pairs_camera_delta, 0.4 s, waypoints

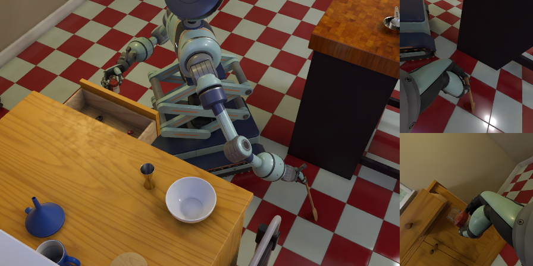R -408 -232 2100, 27 74 -61, -96 17 -22, 36, tips 15 21 124, 21 72 125, 4 72 126, -13 72 122. L 520 242 2182, 68 60 42, 14 46 -88, 0, tips 16 -48 121, 22 -68 129, 4 -57 125, -10 -43 56. Camera 2081, 0 -64 -77

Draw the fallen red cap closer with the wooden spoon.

R: position x=+0 y=+0 z=+0 grip=-15 thumb thumb_x=+0 thumb_y=+23 thumb_z=-6 index index_x=+0 index_y=-11 index_z=-3 middle middle_x=+0 middle_y=-8 middle_z=-3 ring ring_x=+1 ring_y=-4 ring_z=-1 | L: position x=-11 y=-8 z=+5 rotation rx=+0.6 ry=-2.4 rz=-1.4 thumb thumb_x=+2 thumb_y=-8 thumb_z=-4 index index_x=-1 index_y=+10 index_z=-2 middle middle_x=+0 middle_y=-2 middle_z=+1 ring ring_x=+0 ring_y=+0 ring_z=+0
